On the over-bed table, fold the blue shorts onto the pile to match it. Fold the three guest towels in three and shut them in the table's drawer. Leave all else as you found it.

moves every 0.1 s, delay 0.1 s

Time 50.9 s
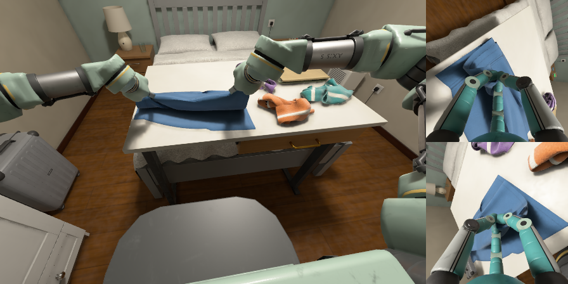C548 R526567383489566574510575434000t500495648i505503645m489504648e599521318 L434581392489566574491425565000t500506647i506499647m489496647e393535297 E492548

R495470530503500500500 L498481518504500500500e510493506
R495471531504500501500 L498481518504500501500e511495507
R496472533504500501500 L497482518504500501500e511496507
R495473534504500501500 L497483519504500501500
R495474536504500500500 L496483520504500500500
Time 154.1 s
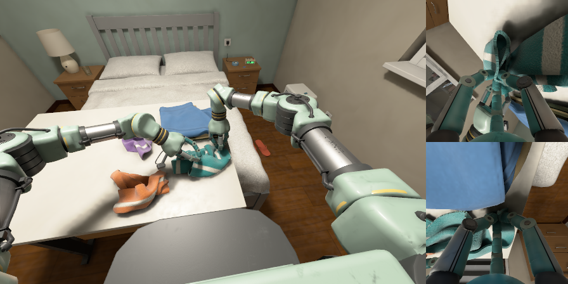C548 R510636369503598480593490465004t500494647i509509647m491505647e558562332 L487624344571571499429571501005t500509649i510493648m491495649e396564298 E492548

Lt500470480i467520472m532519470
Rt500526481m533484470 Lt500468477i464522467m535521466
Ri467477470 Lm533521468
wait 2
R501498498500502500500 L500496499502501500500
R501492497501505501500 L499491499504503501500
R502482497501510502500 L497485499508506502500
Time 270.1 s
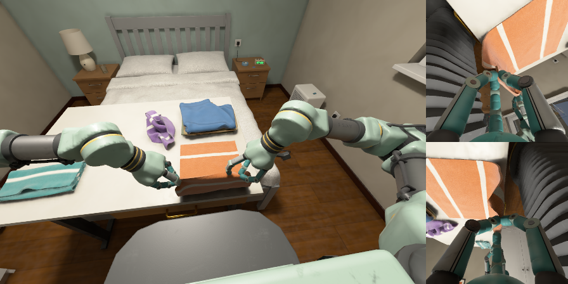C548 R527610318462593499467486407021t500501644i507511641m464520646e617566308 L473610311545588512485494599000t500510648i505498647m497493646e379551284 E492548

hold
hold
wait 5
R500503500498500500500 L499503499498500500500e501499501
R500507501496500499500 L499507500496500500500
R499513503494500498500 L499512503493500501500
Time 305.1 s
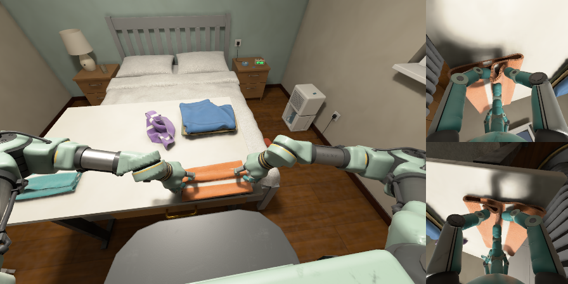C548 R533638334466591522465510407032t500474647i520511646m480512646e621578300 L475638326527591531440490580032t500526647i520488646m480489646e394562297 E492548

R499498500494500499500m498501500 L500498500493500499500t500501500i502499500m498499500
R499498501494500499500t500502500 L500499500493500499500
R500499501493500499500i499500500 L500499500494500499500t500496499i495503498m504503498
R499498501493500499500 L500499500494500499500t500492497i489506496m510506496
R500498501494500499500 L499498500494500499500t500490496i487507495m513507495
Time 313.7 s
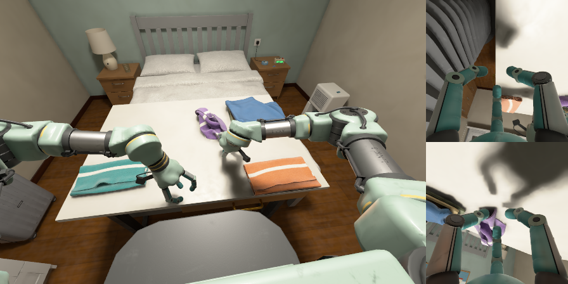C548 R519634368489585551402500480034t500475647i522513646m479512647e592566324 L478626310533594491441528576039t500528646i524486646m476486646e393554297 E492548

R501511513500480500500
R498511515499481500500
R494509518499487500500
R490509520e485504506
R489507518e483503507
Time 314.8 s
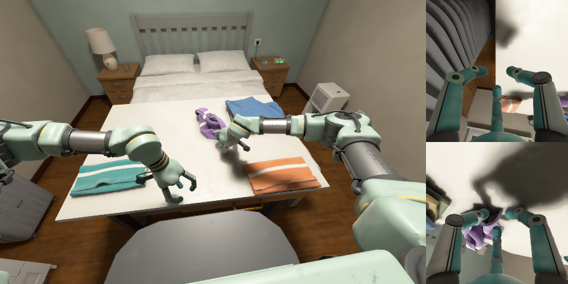C548 R515641380477586546411500455034t500475647i522513646m479512647e590569324 L478626309533594491441528576039t500528646i524486646m476486646e393554297 E492548

R499499501t500505500i496498500
Rt500505500i496498500m505497500
R499498501t500505500i496498500m505497500
R500498501t500505500i496497500m505497500
Rt500505500i496497500m505497500
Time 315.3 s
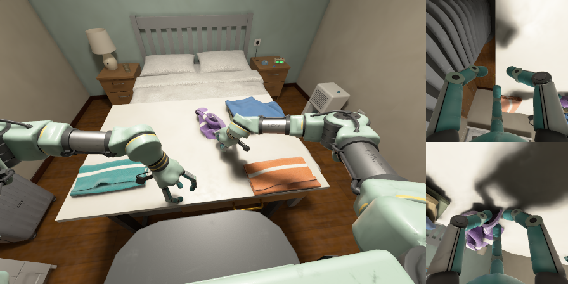C548 R515641380477586546411500455022t500482647i517510647m484509647e590569324 L478626309533594491441528576039t500528646i524486646m476486646e393554297 E492548

R500499500t500505500i496497500m505497500
Rt500505500i496498500m505497500
R500500500t500505500i496498500m505497500
Rt500505500i495498500m505497500
R501500499t500505500i495497500m505497500
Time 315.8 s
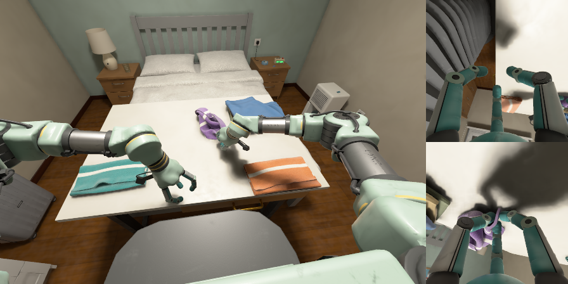C548 R515641381477586546411500455008t500489647i512507647m491506647e589569325 L478626309533594491441528576039t500528646i524486646m476486646e393554297 E492548

R501500498t500506499i495497499m506496499
Rt500507499i494496499m507495498
Rt500503498i494496499m503497498
R500499499t500503498i493495499
Rt500511495i490494494m512492493
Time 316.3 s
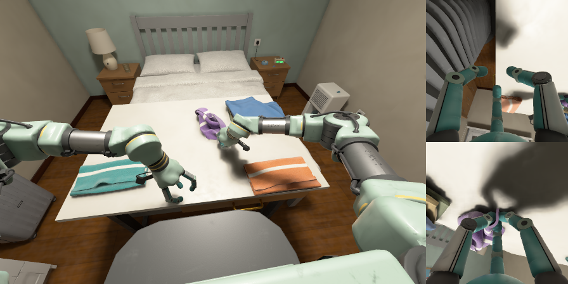C548 R515641381477586546411500455004t500489649i509506649m492505649e589570324 L478626309533594491441528576039t500528646i524486646m476486646e393554297 E492548

Rt500522488i478487483m525485482
Rt500531480i468481470m535479469
Rt500532477i466478466m536478465
hold
Rt500532478i467479468
hold
R500498499500500499500
R500494499500499498500
R499488499499498498500i469478469
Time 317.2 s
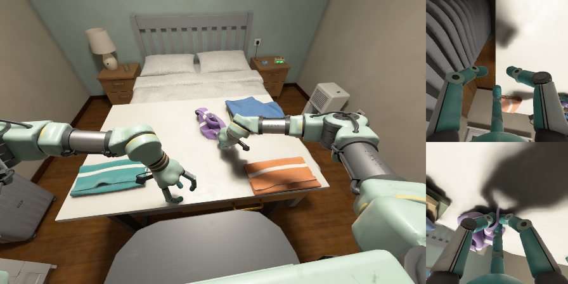C548 R515641381477586546411500455000t500492648i504507647m494505648e589570324 L478626309533594491441528576039t500528646i524486646m476486646e393554297 E492548

R499480499497497497500
R498474499496496495500
R498470499495495494500
R498472499495495494500
R499476499496496496500
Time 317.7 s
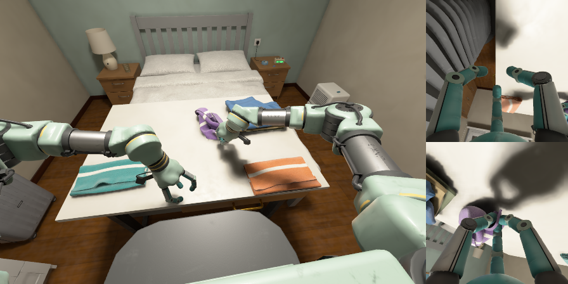C548 R514634381480589542413503451000t500492648i503508646m494505648e588563327 L478626309533594491441528576039t500528646i524486646m476486646e393554297 E492548

R499482499497497497500
R500489499
R500494499499499499500
hold
hold
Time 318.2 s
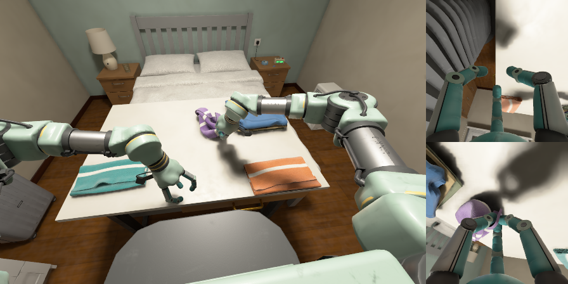C548 R514627381482591537415505447000t500492648i503508646m494505648e586557328 L478626309533594491441528576039t500528646i524486646m476486646e393554297 E492548

hold
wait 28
R498491501501499499500e495493502 L496496500502501499500t500505500i505497500m495497500
R496482503502497498500e492485504 L491492501505503497500
R492469506503495496500e488479505 L484487503509505495500
R489461506504493495500e486476506 L479485504511506494500
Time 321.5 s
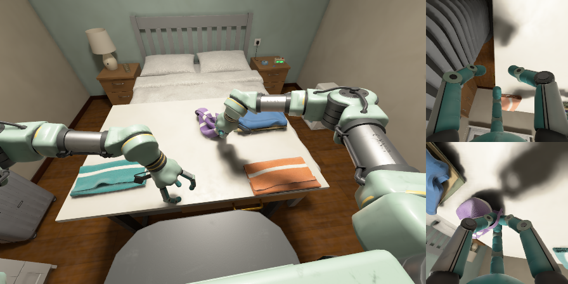C548 R513624382483591538416507445000t500492648i503508646m494505648e585555328 L476624310534594494443526578047t500532646i528484646m473484646e391553296 E492548

R487455507504492494500e484472505 L476481506513507493500
R488454507504492494500e484471504 L476482506513507493500
R489455506504492494500e486470502 L478482507513507493500
R489454505504492494500 L480483507513508493500
R491454503504491494500 L482482508513508493500
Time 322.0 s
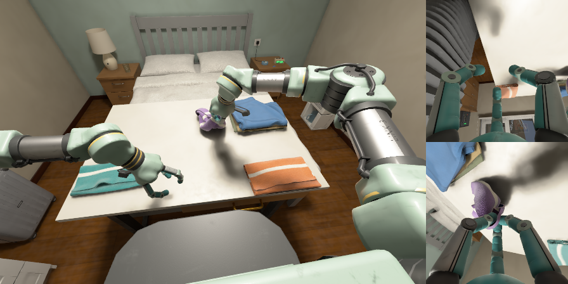C548 R508605385486590541424517437001t500492648i503508646m494505648e580542330 L467617313544590507454516587050t500533646i529483646m471484646e379551283 E492548

R491453502505491494500 L484482509513508493500
R493454499505492495500 L487483509513507493500
R493454498505492495500 L489483511512507493500
R495454496504493496500 L491484511511506493500
R495454496504493497500 L492484512510506494500
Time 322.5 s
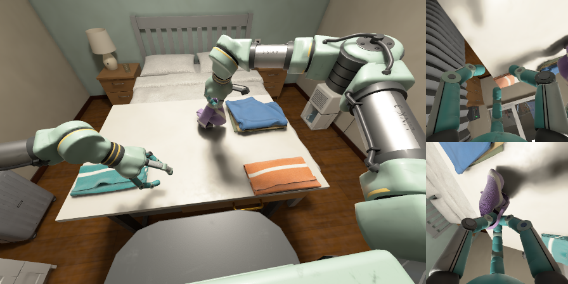C548 R505586386488588546435528429001t500492648i503508646m494505648e576529329 L461610318554582518465502594050t500533646i529483646m471484646e371550271 E492548

R496454495504494497500 L493484512510505495500
R496454495505494497500 L494484511510505495500
R496454494505494497500 L494483511510505495500
R496454493505494498500 L494484511509506495500
R496454492504494498500 L494484511509506495500
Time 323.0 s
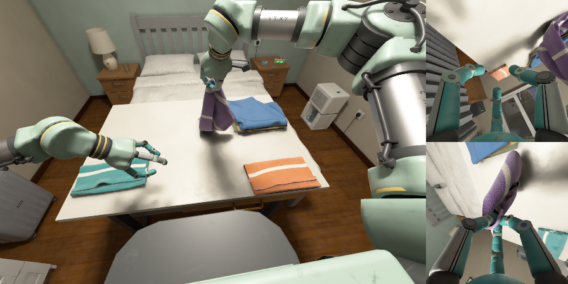C548 R502566384487585550443535426001t500492648i503508646m494505648e575517326 L457603324562574525473490596050t500533646i529483646m471484646e367551265 E492548

R497454492505494498500 L495484511509506495500
R498454491505494498500 L495484512510505495500
R498454490505494498500 L495484511510505495500
R499453489504494498500 L496485511509505494500
R499454488504494497500 L496485510509505494500
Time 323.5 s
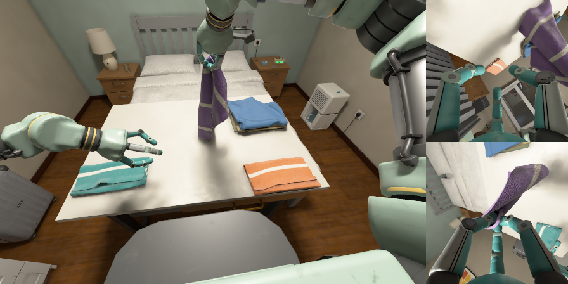C548 R500546381485582555452542424001t500492648i503508646m494505648e574506321 L455596330570565529480479596050t500533646i529483646m471484646e366552261 E492548

R500454487505494497500 L496485511509505495500
R500455486505494498500 L497485510509505495500
R500461487504495498500 L498487509508504496500
R501470489503496499500 L499490506506503497500
R501482493 L500494503504502498500
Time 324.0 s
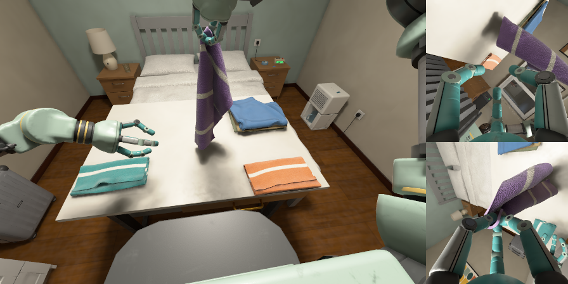C548 R500527376483579559460549423001t500492648i503508646m494505648e574496315 L453590335577556531485468594050t500533646i529483646m471484646e365554260 E492548

hold
R502497499
hold
hold
hold
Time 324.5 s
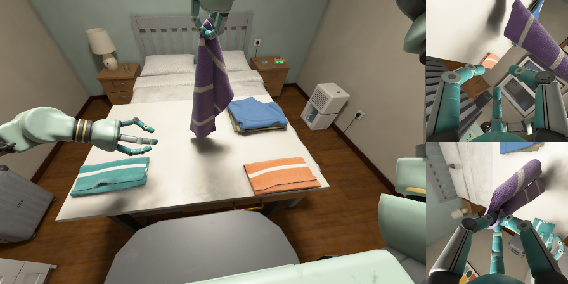C548 R500524375482579559461550423001t500492648i503508646m494505648e574494313 L453590335578554532486466593050t500533646i529483646m471484646e365555259 E492548

hold
hold
hold
R503498499 L502498499
hold
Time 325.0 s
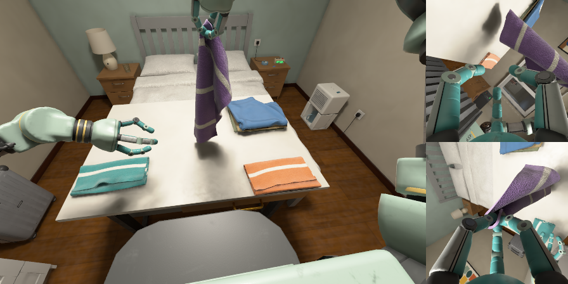C548 R500524375482578559461550423001t500492648i503508646m494505648e574494314 L453590335578554532486466593050t500533646i529483646m471484646e365555259 E492548

hold
L502499499
hold
hold
hold
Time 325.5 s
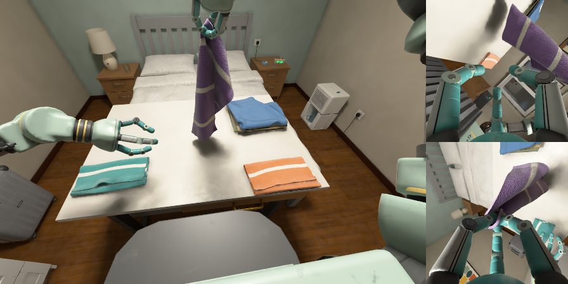C548 R500524375482578559461550423001t500492648i503508646m494505648e574494314 L453590335578554532486466593050t500533646i529483646m471484646e365555260 E492548

hold
hold
hold
hold
hold
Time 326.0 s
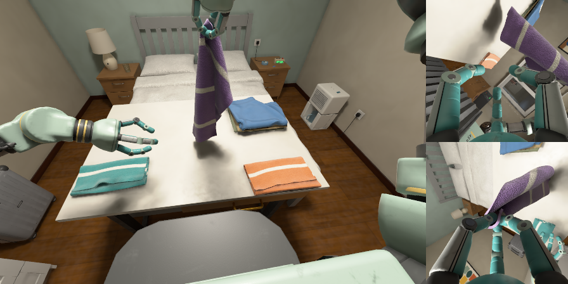C548 R500524375482578559461550423001t500492648i503508646m494505648e574494313 L453590335578554532486466593050t500533646i529483646m471484646e365555260 E492548

hold
hold
hold
hold
hold
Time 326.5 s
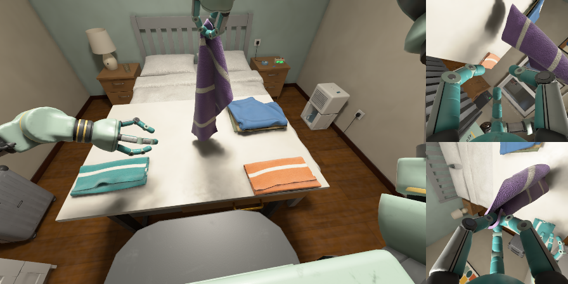C548 R500524375482578559461550423001t500492648i503508646m494505648e574494313 L453590335578554532486466593050t500533646i529483646m471484646e365555260 E492548

hold
hold
hold
hold
hold
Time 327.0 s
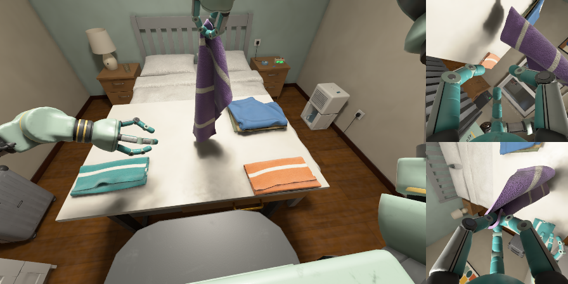C548 R500524375482578559461550423001t500492648i503508646m494505648e574494313 L453590335578554532486466593050t500533646i529483646m471484646e365555260 E492548

hold
hold
hold
hold
hold
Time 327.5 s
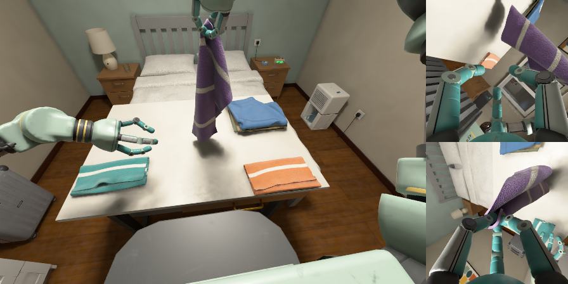C548 R500524375482578559461550423001t500492648i503508646m494505648e574494313 L453590335578554532486466593050t500533646i529483646m471484646e365555260 E492548

hold
hold
hold
hold
hold
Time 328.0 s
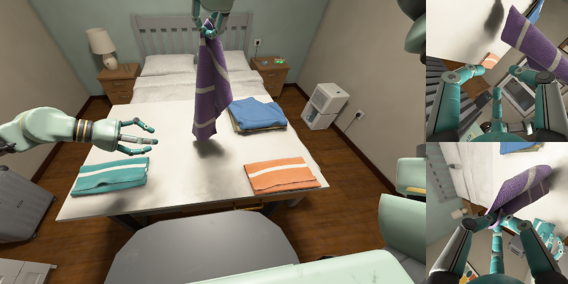C548 R500524375482578559461550423001t500492648i503508646m494505648e574494313 L453590335578554532486466593050t500533646i529483646m471484646e365555260 E492548

hold
hold
hold
hold
hold
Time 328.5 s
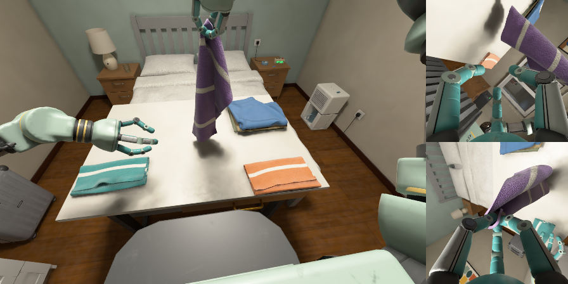C548 R500524375482578559461550423001t500492648i503508646m494505648e574494313 L453590335578554532486466593050t500533646i529483646m471484646e365555260 E492548

hold
hold
hold
hold
hold
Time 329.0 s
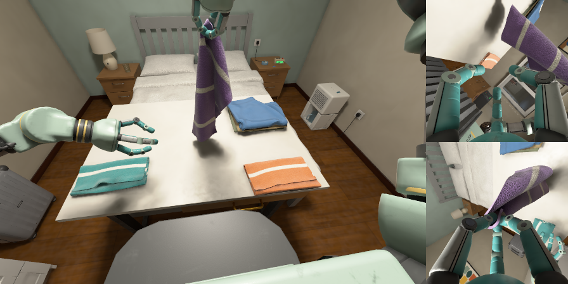C548 R500524375482578559461550423001t500492648i503508646m494505648e574494313 L453590335578554532486466593050t500533646i529483646m471484646e365555260 E492548

hold
hold
hold
hold
hold
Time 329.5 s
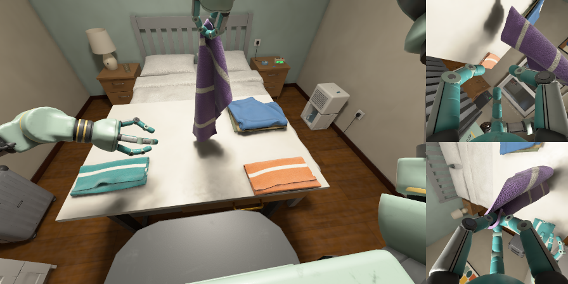C548 R500524375482578559461550423001t500492648i503508646m494505648e574494313 L453590335578554532486466593050t500533646i529483646m471484646e365555260 E492548

hold
hold
hold
hold
hold
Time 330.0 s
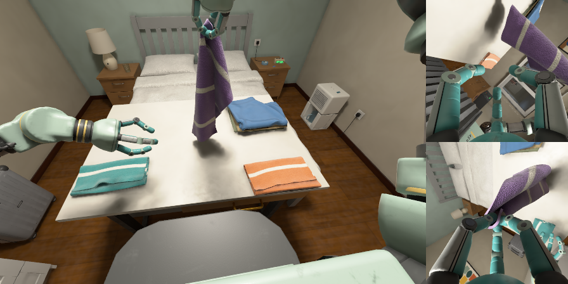C548 R500524375482578559461550423001t500492648i503508646m494505648e574494313 L453590335578554532486466593050t500533646i529483646m471484646e365555260 E492548

hold
hold
hold
hold
hold
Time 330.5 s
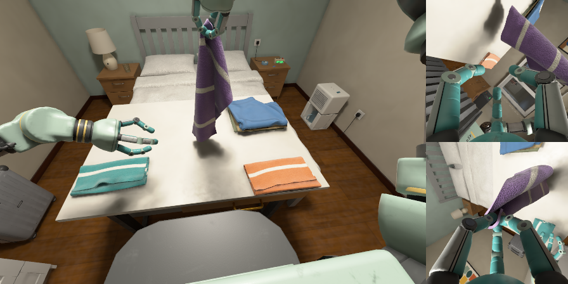C548 R500524375482578559461550423001t500492648i503508646m494505648e574494313 L453590335578554532486466593050t500533646i529483646m471484646e365555260 E492548

hold
hold
hold
hold
hold
R502499498501497499500
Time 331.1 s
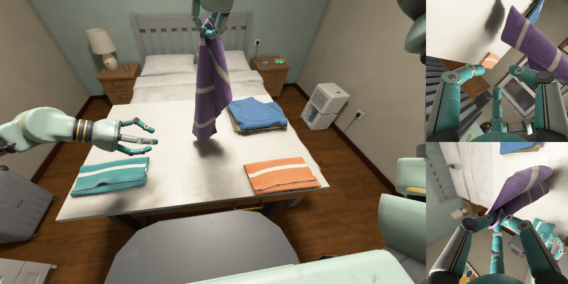C548 R500524375482578559461550423001t500492648i503508646m494505648e574494313 L453590335578554532486466593050t500533646i529483646m471484646e365555260 E492548

R502499497501493499500
R502499495501488499500
R502499494501485499500
R502498494502483498500
R502499494502482498500
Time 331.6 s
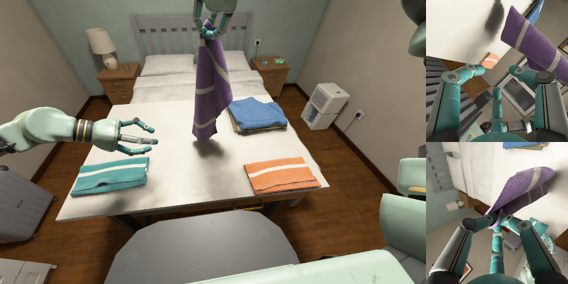C548 R500524374475578558473552419001t500492648i502508646m494505648e577496314 L453590335578554532486466593050t500533646i529483646m471484646e365555260 E492548

R502498494502482498500
R502499494501482498500
R502498494501482498500
R502499494501482498500t500531478
R502499494502482498500
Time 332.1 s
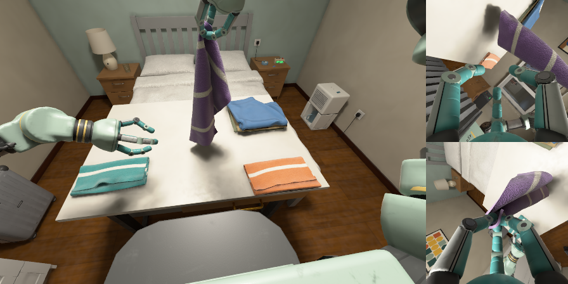C548 R500524372463578551498554416001t500492648i502508646m493505648e583499315 L453590335578554532486466593050t500533646i529483646m471484646e365555260 E492548

R502499495502482498500
R502498495502482498500
R502498495501482498500
R502498494502482498500
R501498494502482498500
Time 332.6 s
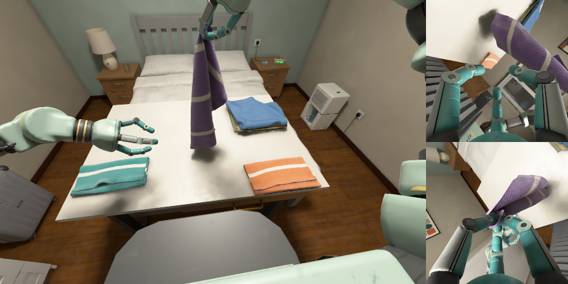C548 R500524370453578541522556420000t500492648i502508645m493505648e586503316 L453590335578554532486466593050t500533646i529483646m471484646e365555259 E492548

R501499494502482498500
R501499494501482498500
R501499494501482499500
R501498494502482499500
R501498495502482498500
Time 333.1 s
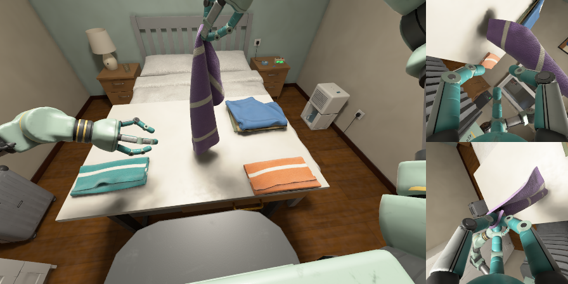C548 R499524367446579529545557431000t500492647i502508645m493504648e587505317 L453590335578554532486466593050t500533646i529483646m471484646e365555259 E492548

R502498495502482498500
R501499494501482498500
R501499494501482498500
R500499494502482498500
R501498495502483498500
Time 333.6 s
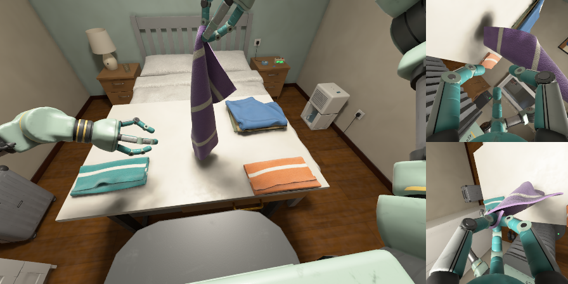C548 R499524365442580516563556447000t500493647i501508645m493504648e586507318 L453590335578554532486466593050t500533646i529483646m471484646e365555259 E492548

R501498495502485498500i473477471
R501498496501489499500
R501499497501493499500
hold
R501499498
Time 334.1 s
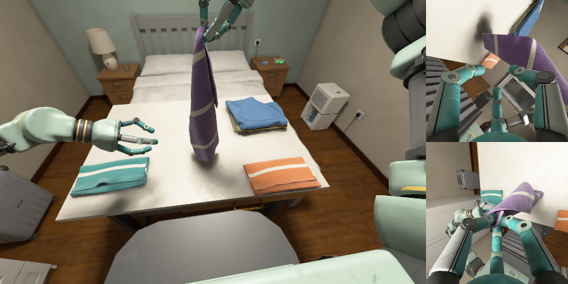C548 R499524364442581507573556461000t500493647i501508645m493504648e583507319 L453590335578554532486466593050t500533646i529483646m471484646e365555259 E492548

hold
hold
hold
hold
hold
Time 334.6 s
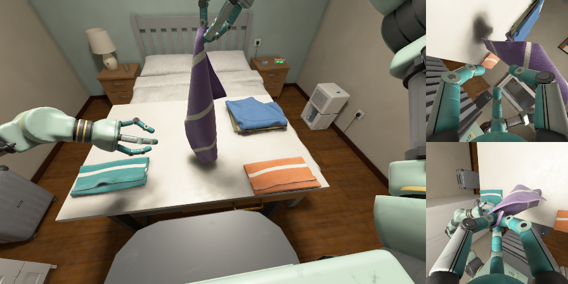C548 R499524364442581507573556461000t500493647i501508645m493504648e583507319 L453590335578554532486466593050t500533646i529483646m471484646e365555259 E492548

hold
hold
hold
hold
hold
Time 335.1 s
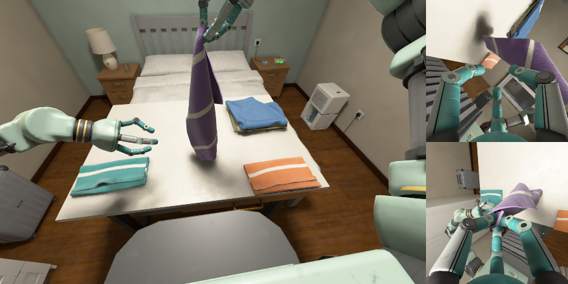C548 R499524364442581507573556461000t500493647i501508645m493504648e583507319 L453590335578554532486466593050t500533646i529483646m471484646e365555259 E492548

hold
hold
hold
hold
hold
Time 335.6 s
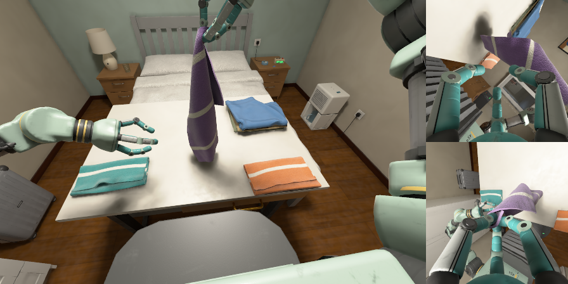C548 R499524364442581507573556461000t500493647i501508645m493504648e583507319 L453590335578554532486466593050t500533646i529483646m471484646e365555259 E492548

hold
hold
hold
hold
hold
